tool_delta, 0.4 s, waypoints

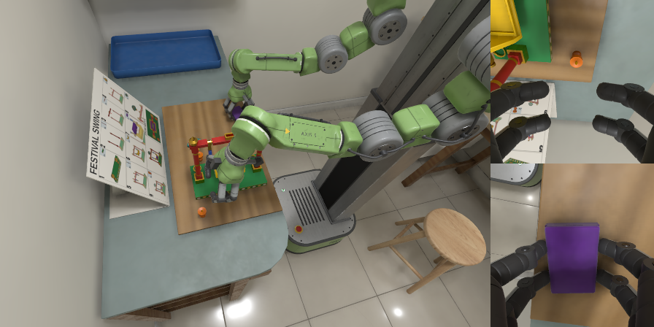R 30 785 771, 0 100 0, -89 0 -46, 47, tips 18 -31 146, 18 32 146, -18 32 147, -18 -31 146. L -36 625 325, -34 94 -5, 28 5 -96, 42, tips 18 29 131, 18 -29 131, -18 -29 131, -18 29 131. Base. Camera 813, 6 84 54, 100 -8 0

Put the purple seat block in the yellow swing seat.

R500500485500500500485t500516495i500476493m500476493r500523493 L500501500500500500502t500500500i500500500m500500500r500500500 B500500500
